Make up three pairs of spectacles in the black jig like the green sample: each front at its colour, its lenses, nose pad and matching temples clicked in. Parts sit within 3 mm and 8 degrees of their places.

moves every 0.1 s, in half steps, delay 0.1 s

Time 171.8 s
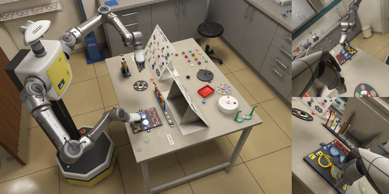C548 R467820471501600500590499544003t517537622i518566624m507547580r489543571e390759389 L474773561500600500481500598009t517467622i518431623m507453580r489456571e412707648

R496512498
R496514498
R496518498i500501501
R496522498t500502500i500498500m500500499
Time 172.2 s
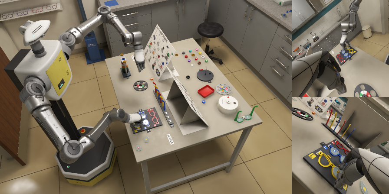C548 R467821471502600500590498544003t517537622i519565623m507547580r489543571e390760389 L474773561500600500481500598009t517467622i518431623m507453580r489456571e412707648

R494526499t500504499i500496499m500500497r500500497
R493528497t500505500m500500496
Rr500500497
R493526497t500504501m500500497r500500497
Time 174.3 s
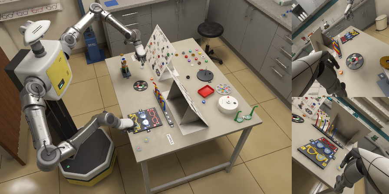C548 R458796441501600500594499535014t516529622i518572623m507547580r489544572e372735368 L474795607500600499454501589030t514481622i516417623m507453580r489456571e392706659

R479466436501504502500 L498552593503484500500
R486478461501504502500 L497556574500486500500
R494490482 L497550544
L499536516
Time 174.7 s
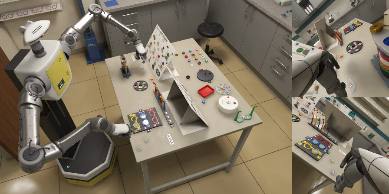C548 R454789428500600500595499532014t516529622i518572623m507547580r489544572e362724362 L474806627500600499444501583030t514481622i516417623m507453580r489456571e390709660

L498518501503500500500
hold
hold
L497496500
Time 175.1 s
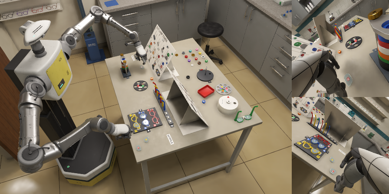C548 R454789427500600500595500531014t516529622i518572623m507547580r489544572e362724362 L474812629500600500444500583030t514481622i516417623m507453580r489456571e390712660

hold
hold
hold
L499512498500498500500
L500528500502496499500
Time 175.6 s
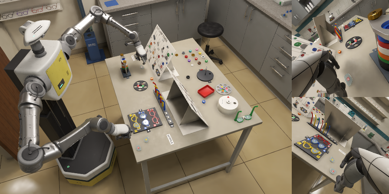C548 R454788427500600500595500531014t516529622i518572623m507547580r489544572e362724362 L474812629500600500443500582030t514481622i516417623m507453580r489456571e390712660

L501544502502496499500
L501550502499496498500
L500546500
L497534500
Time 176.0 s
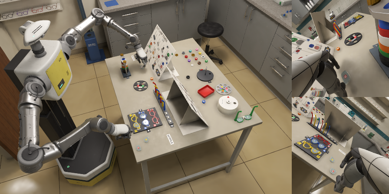C548 R454788427500600500595500531014t516529622i518572623m507547580r489544572e362724362 L475820629500600500441500581030t514481622i516417623m507453580r489456571e392718659

L497522500502500499500e513512493
L497514500
L499504498
hold
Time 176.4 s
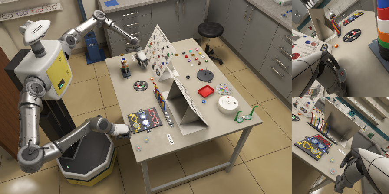C548 R454788427500600500595500531014t516529622i518572623m507547580r489544572e362724362 L475826629501600500441501581030t514481622i516418623m507453580r489456571e394721658

hold
Lt500498501i500501501
Lt501494501i501504501
hold
Li501505500
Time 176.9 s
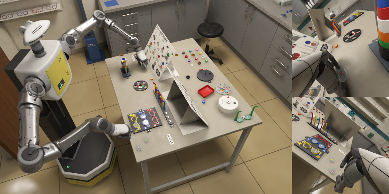C548 R453789427500600500595500531014t516529622i518572623m507547580r489544572e362724362 L475825629501600500441501581026t515479622i517419624m507453580r489456571e394721658

Lt500496500i500505500
Lt500499500i500502500
Lt500496499i500504499m500500498r500500498
Lt500495499m500500496r500500497
Li501505499r500500497
Lt500495499m500500497r500500497
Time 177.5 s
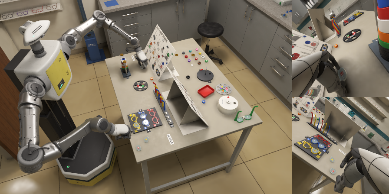C548 R454789427500600500595500531014t516529622i518572623m507547580r489544572e362724362 L475826629501600500441500581023t515477622i517422623m507453578r489456570e394721658

Lt500495499m500500497r500500497
hold
Lt500495499m500500497r500500497
Lt500495499m500500497r500499497
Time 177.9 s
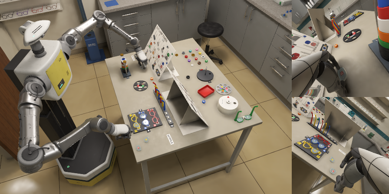C548 R454789427500600500595500531014t516529622i518572623m507547580r489544572e362724362 L475826629501600500441501581023t515476622i517422623m507453574r489456566e394721658

L496496501
L496488501t500495499m500499497r500499498
L497480500
L498472497
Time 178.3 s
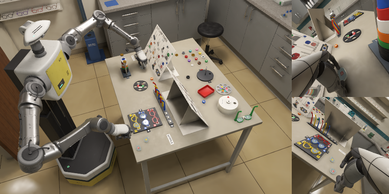C548 R454789427500600500595500531014t516529622i518572623m507547580r489544572e362724362 L475825629501600500441500581022t515476622i517422623m507453571r489455563e394720658

L496458495t500497500i500503499
L498446487m500500502r500500501
L497454455500504500500t500497500m500501503r500500502
L495470417500506500500t500497500
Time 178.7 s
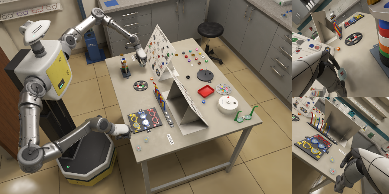C548 R454788427500600500595500531014t516529622i518572623m507547580r489544572e362724362 L475817628501600500441500581023t515477622i517422623m507452570r489455562e392715659

L494486393500508500500r500500502
L495492388500508500500e533500484
L496496385500510500500e540508481
L496496385499510498500e542514480
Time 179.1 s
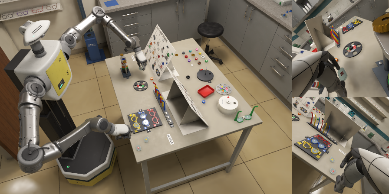C548 R454789427500600500595500531014t516529622i518572623m507547580r489544572e362724362 L474814609500600501445499584023t515477622i517422623m507453572r489455565e395713658

L500496384497510500500
L506496385497508500500
L510498387500508500500
L514496386499508498500
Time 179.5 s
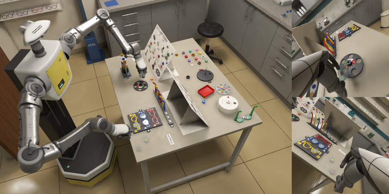C548 R454789427500600500595500531014t516529622i518572623m507547580r489544572e362724362 L475813585500600500451500587023t515477622i517422623m507453572r489455565e404717653

L517496387499508498500
L518496388499510498500
L518496388499510498500
L518496388499508498500
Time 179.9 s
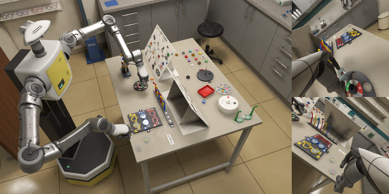C548 R454789427500600500595500531014t516529622i518572623m507547580r489544572e362724362 L478813561500600500457500590023t515477622i517422623m507453572r489455565e415726644

L518496388499508498500e563532427
L518496388500508500500t500496499
L521496389499508498500t500495499i501504500r500500499
L521496389499510498500t500495499i501505499m500499499
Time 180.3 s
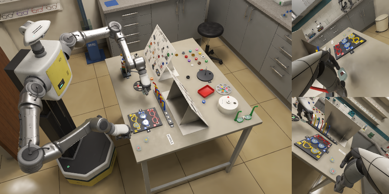C548 R454789427500600500595500531014t516529622i518572623m507547580r489544572e362724362 L483812538500600500462500593023t515477622i517422623m507453572r489455565e428732630

L525496391499510498500t500494499m500499498r500500498
L530494392500508497500t500494499r500499498
L534496394500508497500t500494499
L538496396499508498500t500495499m500500499
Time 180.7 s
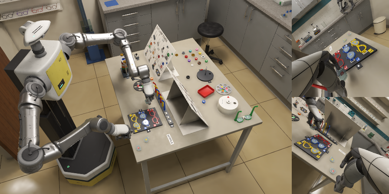C548 R454789427500600500595500531014t516529622i518572623m507547580r489544572e362724362 L489812514500600500469500595023t515476622i517422623m507452571r489455563e439737611

L542496398499508498500
L542498401499508498500e531500379
L537510411499508498500
L530522432499506498500
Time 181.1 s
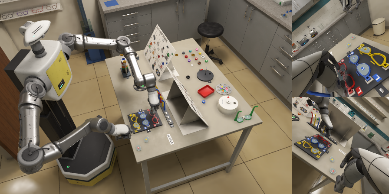C548 R454789427500600500595500531014t516529622i518572623m507547580r489544572e362724362 L497812492500600500475500597023t515476622i517422623m507452570r489454562e446738588

L516532464
L506530488
L501520502
L498506504t500496499i500504499
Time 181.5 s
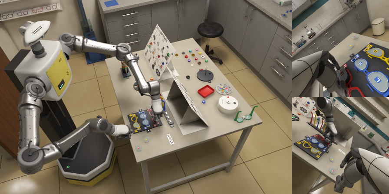C548 R454789426500600500595500531014t516529622i518572623m507547580r489544572e362724362 L502818482499600500478500597023t515476622i517422623m507452570r489454562e447742574

L498500504500500497500t500497499i500503499m500500502r500501501
Lr500501502
Lt500497499m500501503
Lt500496499
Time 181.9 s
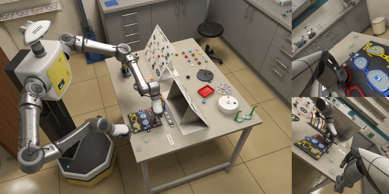C548 R454789427500600500595500531014t516529622i518572623m507547580r489544572e362724362 L502819482501600500478500597023t515476622i517422623m507452571r489455563e446743574

hold
hold
Lt500497500r500500501
hold
L497496507
